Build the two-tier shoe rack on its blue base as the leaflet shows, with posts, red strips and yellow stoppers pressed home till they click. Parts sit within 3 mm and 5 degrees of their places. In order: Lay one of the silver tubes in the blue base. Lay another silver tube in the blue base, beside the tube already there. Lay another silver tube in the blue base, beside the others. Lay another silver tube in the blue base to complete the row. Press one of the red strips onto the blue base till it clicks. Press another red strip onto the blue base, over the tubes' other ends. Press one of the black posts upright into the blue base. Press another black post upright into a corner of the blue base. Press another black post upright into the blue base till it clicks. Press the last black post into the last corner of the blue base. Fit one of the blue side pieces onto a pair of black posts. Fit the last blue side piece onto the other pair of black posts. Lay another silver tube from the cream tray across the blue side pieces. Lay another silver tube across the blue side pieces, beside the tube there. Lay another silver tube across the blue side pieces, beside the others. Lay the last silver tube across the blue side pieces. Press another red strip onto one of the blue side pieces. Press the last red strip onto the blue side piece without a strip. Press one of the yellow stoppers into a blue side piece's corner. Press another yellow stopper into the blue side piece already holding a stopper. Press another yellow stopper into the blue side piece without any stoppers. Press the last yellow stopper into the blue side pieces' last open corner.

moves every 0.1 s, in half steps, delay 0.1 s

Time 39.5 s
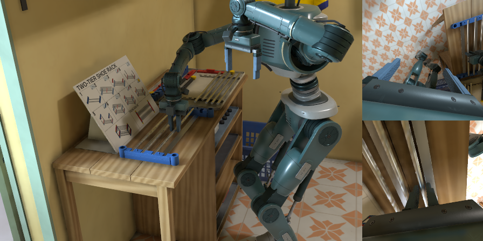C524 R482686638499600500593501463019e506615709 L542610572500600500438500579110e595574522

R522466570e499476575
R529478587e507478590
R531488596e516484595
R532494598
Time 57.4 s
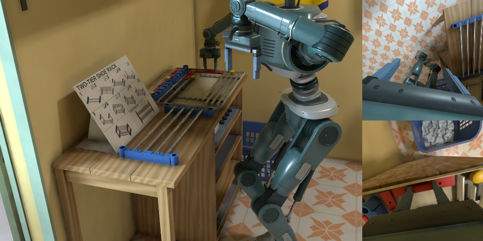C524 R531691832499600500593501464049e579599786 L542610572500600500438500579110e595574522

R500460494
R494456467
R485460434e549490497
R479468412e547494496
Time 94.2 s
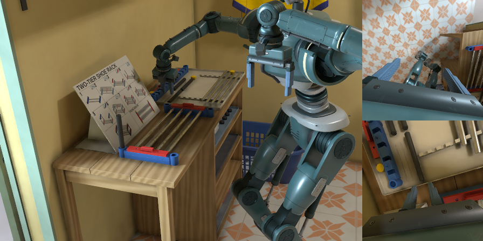C524 R476678722510594534591506458029e532602740 L556610533500600500426500567110e616574492

R522514572519490485500
R514510548514494490500
R507504525508498494500
hold
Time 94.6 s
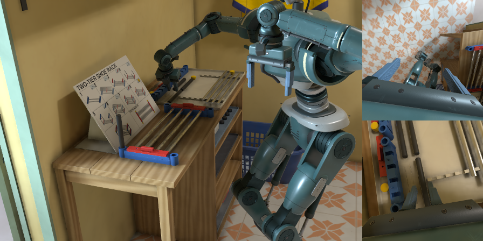C524 R480680736517587546593501464029e533603740 L556610533500600500426500567110e616574492

hold
hold
hold
R501516498
R501532498
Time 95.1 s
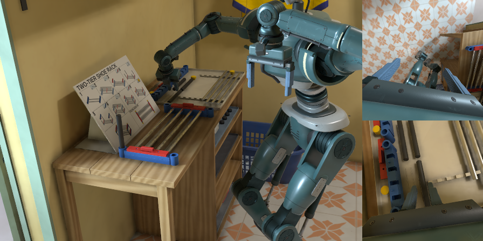C524 R480681736517587547593501464029e532603740 L556610533500600500426500567110e616574492

R500534500
R498530499
R500528500
R500524500
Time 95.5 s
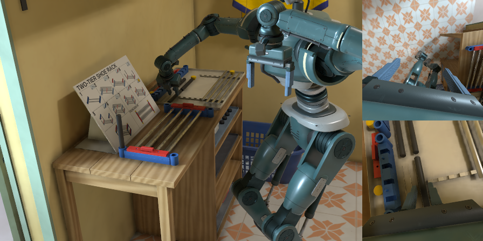C524 R480688736517587547593501464029e530605738 L556610533500600500426500567110e616574492

R500514500e493498496
hold
hold
hold
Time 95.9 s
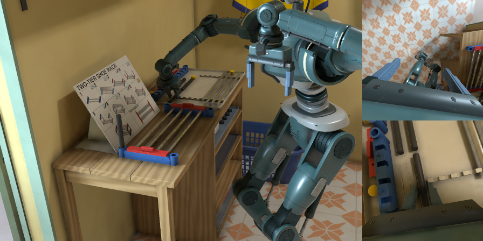C524 R480690736517587547593501464029e529605738 L556610533500600500426500567110e616574492

R500500500500500500481
hold
hold
hold
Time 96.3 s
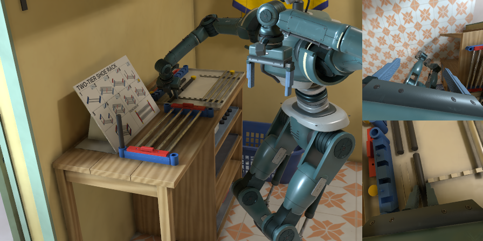C524 R480690736517587547593501464018e529605738 L556610533500600500426500567110e616574492

hold
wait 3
R500478500
R501456498
R502432488
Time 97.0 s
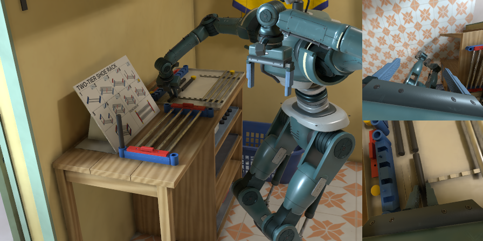C524 R480686736517587547593501464018e531603739 L556610533500600500426500567110e616574492

R501418475
R503420451497500501500
R504430428495502503500
R503448409485504508500
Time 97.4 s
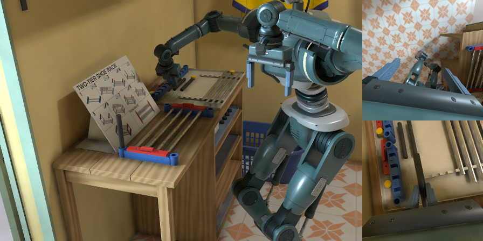C524 R481669726515588545593502464018e533601740 L556610533500600500426500567110e616574492

R503464396475506513500
R503476390469506518500
R502486387469506520500
R502492387469506518500
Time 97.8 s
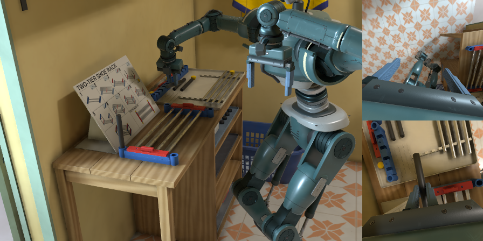C524 R481663702505597525591506460018e532600740 L556610533500600500426500567110e616574492

R502496385467506517500
R503496384467506517500e482496490
R502496385469506518500e479496487
R500496385469506520500e478500485
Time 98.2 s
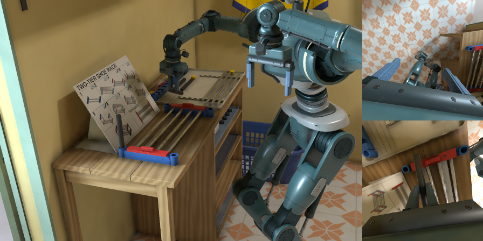C524 R482661673490600499588508453018e528600737 L556610533500600500426500567110e616574492

R502496385469506520500
R502494387469506518500
R502492387467506517500
R500492385467506519500
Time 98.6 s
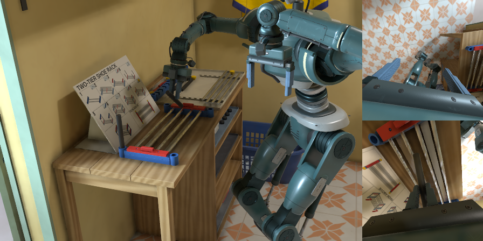C524 R482660651478595479585508448018e521602732 L556610533500600500426500567110e616574492

R502492387469506520500
R502492387469506518500e458518453
R502490387469506518500e457522449
R502490387469506520500e459532443
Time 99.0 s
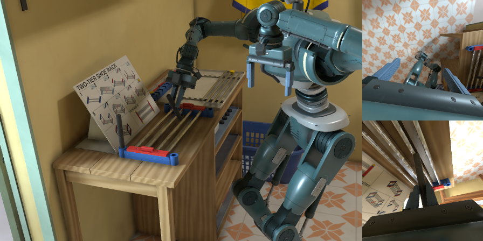C524 R483658622462582457581506442018e512606722 L556610533500600500426500567110e616574492

R502490387469506520500e460538433
R502490387469506520500e464544428
R501492389469508520500e469552423
R501494391469508518500
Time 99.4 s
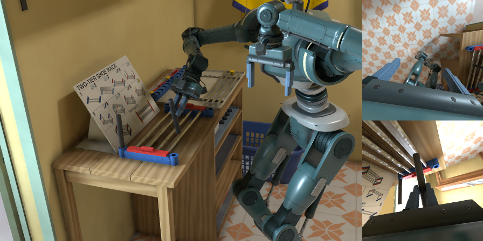C524 R484656597450564442577503436018e504616706 L556610533500600500426500567110e616574492

R500496399472506516500
R501502425479504514500
R500508452486504510500
R499508477492502506500
